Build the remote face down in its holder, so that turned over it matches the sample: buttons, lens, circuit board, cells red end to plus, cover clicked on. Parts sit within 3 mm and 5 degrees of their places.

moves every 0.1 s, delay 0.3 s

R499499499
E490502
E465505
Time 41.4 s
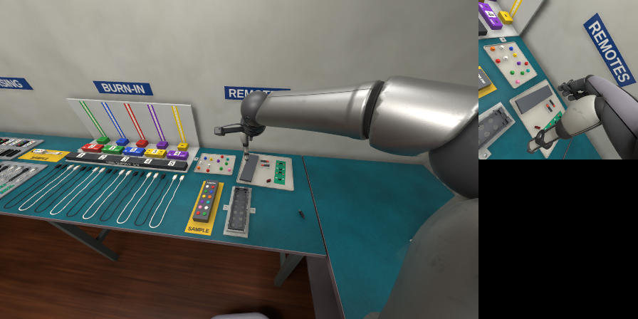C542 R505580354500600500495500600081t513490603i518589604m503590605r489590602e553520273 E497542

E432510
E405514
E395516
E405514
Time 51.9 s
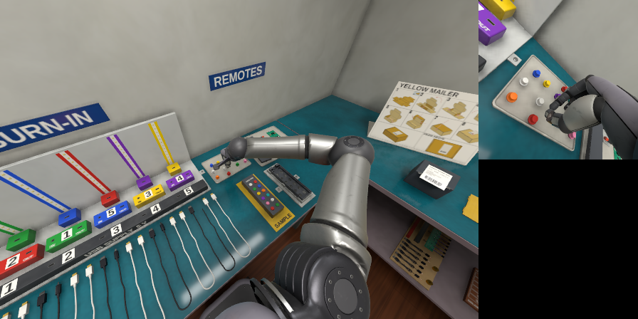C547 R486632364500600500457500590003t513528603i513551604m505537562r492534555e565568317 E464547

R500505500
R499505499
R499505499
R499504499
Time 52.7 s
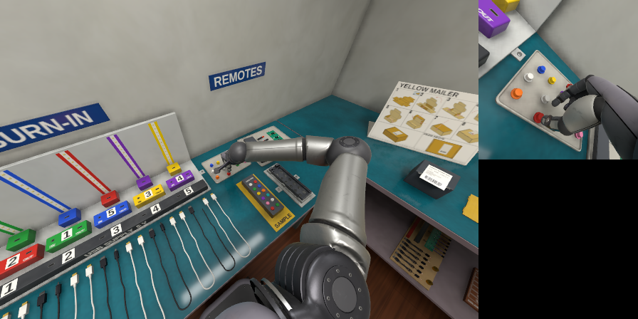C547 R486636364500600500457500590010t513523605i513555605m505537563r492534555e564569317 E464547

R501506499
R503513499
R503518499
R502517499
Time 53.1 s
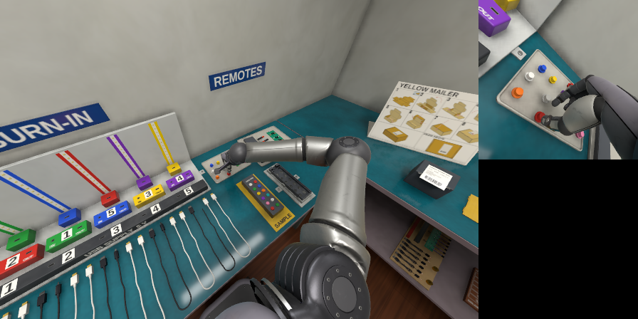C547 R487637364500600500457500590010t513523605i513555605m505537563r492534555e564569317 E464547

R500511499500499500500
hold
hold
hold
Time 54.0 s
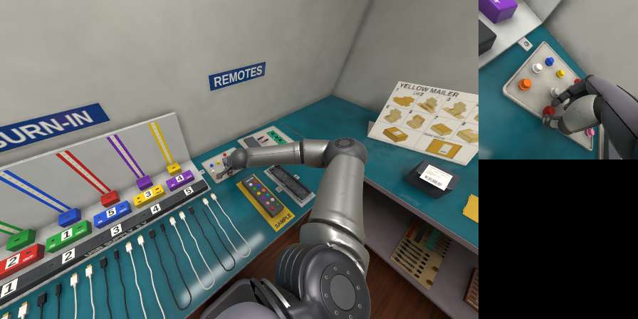C547 R487643364500600500456500590005t513527605i513553606m505537562r492534555e563570318 E464547

Rt501505498m500500497r500500498
R500498499i500497498r500500497
R502487499t500507498i500495498m500500497
R507474499r500500498
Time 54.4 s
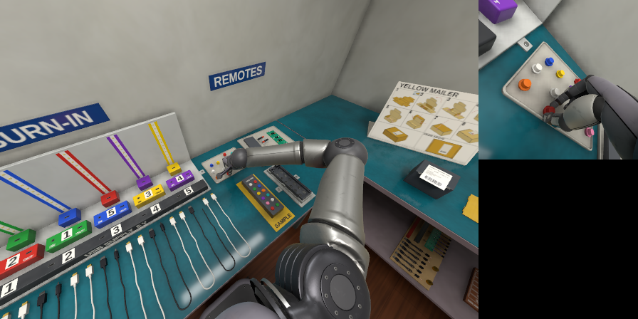C547 R487643364500600500456500590003t513528605i513550606m505537561r492534555e563570318 E464547

R521466498
R536467497
R550477497
R558488496
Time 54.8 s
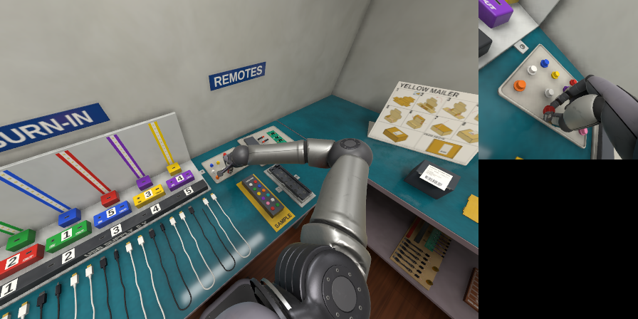C547 R490636364500600500456500590001t512529604i513550605m506537559r492534552e568570315 E464547

R562496496
R564499496
R564499496e529531451
R563500496
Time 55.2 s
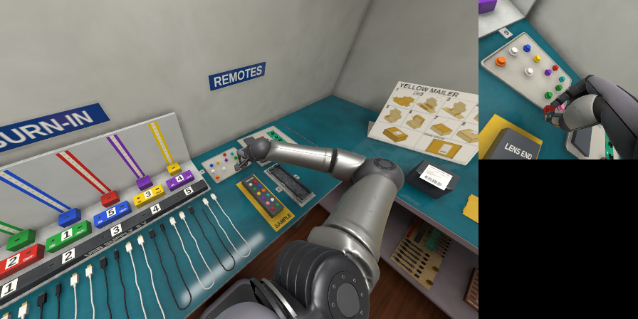C547 R509631363500600500456500590001t512529604i513550605m506537559r492534552e583578302 E464547

R562502496
R557505496
R544511497t501505499i501495499m500500499r500501499
R530515498
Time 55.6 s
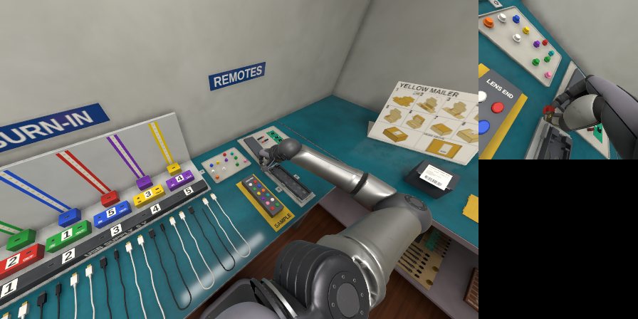C547 R530631362499600500456500590001t512529604i513550605m506537559r492534552e591588285 E464547

R516513499
hold
hold
hold
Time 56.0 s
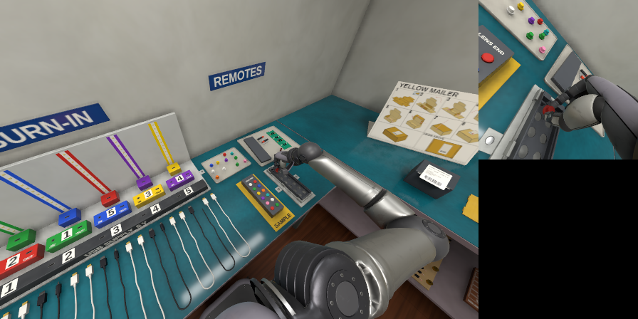C547 R543635361500600500456500590002t512529605i513550605m506537558r492535551e594592277 E464547

hold
hold
hold
R498499501
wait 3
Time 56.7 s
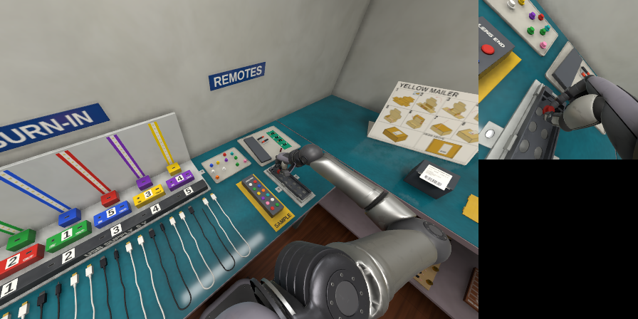C547 R543636361500600500456500590002t512529605i513550605m506537558r492535551e594592277 E464547

hold
R498506500500501500500
R497512500
R497515500500501499500
R498513499
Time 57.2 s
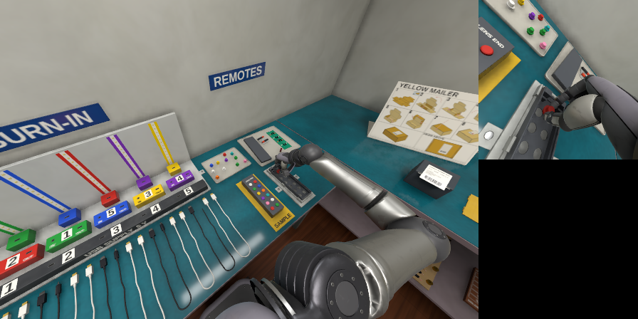C547 R543636361500600500456500590002t512529605i513550605m506537558r492535551e594592278 E464547

R499508499
R499504499
hold
R499500500
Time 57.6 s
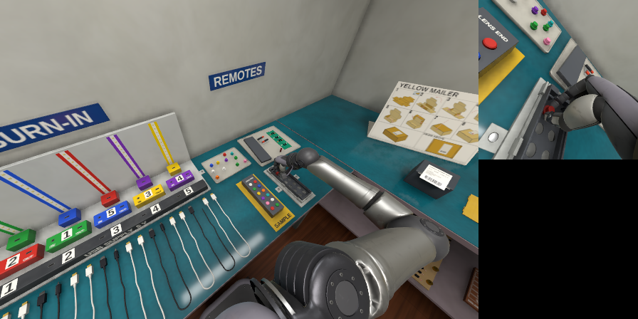C547 R543641361501600500457500590002t512529605i513550605m506537558r492535551e594592278 E464547

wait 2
Rt500503499i500498499
Rt500501500i500501500
Rt500498500i500502500
Rt500497500i500503500
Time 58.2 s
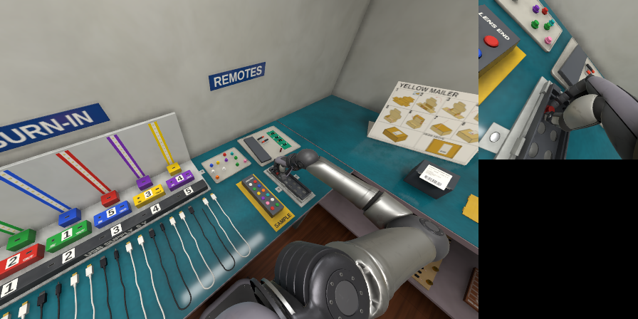C547 R543641361500600500457500590002t512529605i513550605m506537558r492535551e593592278 E464547

Rt500496500i500503500
hold
hold
Rt500498500
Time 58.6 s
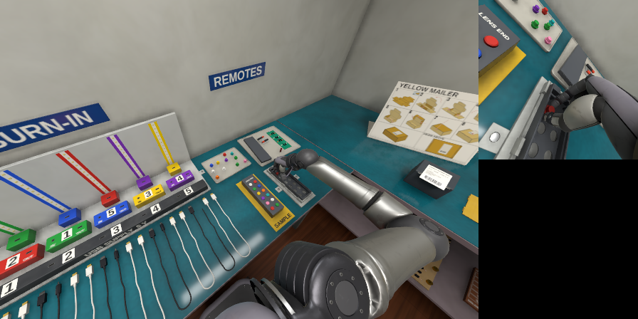C547 R543641361500600500457500590004t512528605i513552605m506537558r492535551e594592278 E464547

R499496500
R499488500i499502500
R494480501i499500500m500500501r500500501
R487473502m500500502r500499503
R473474504500499500500t500501500
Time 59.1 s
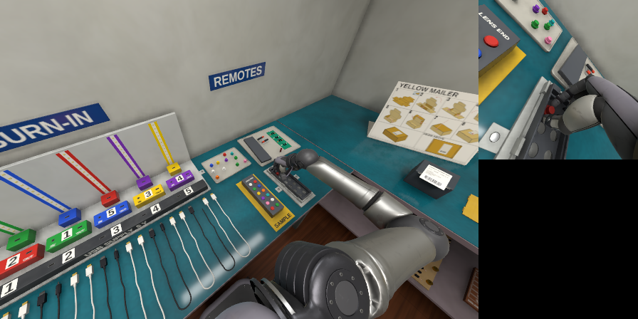C547 R543640361501600500457500590008t512525605i513554605m506537558r492535551e593592278 E464547

R457481507500496500500i500499500m500500502r500500503
R444489509500492500500m500500502r500500502
R437495510500489500500
R434498510500487500500m500500502
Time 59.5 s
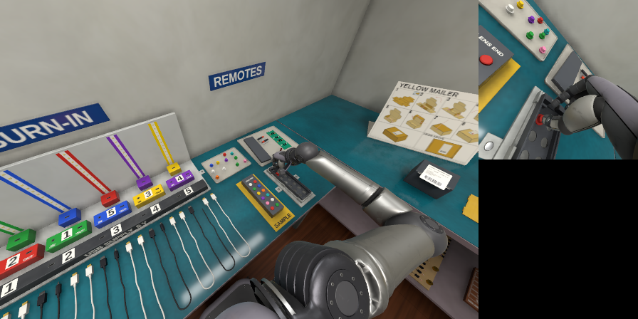C547 R537632362500600500456500590008t512525605i513554605m506537559r492534553e592589284 E464547

R434499509500486500500
R434500509500485500500
R434500509500485500500
R435501510500487501500
